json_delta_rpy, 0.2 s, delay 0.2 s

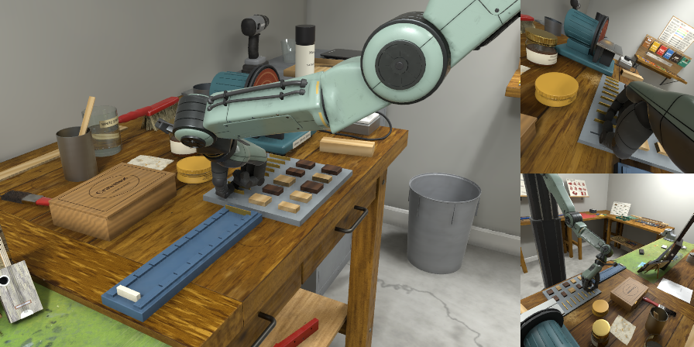R 719 -71 11, 20 -13 -97, -9 -99 11, 0, tips 23 47 128, 25 64 130, 8 52 86, -13 49 77. Base. Camera 151 649 463, 52 -75 -41, -83 -56 -2

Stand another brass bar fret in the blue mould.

{"arm": {"position": {"x": -2.9, "y": 1.8, "z": 12.4}, "thumb": {"thumb_x": 0.8, "thumb_y": 1.0, "thumb_z": 0.0}, "index": {"index_x": 0.6, "index_y": -1.1, "index_z": -0.2}, "middle": {"middle_x": 0.1, "middle_y": 0.1, "middle_z": -2.3}, "ring": {"ring_x": 0.0, "ring_y": 0.6, "ring_z": -2.8}}}
